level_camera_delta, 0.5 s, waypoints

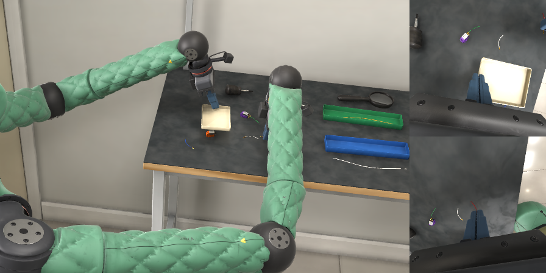R 260 1191 1558, -10 98 14, 1 14 -99, 1. L 110 1183 1689, 36 93 -1, -2 0 -100, 0. Camera 2112, 4 61 79, 100 -7 0

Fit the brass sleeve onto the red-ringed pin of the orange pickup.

R521458478559449517499 L600510450501500500499
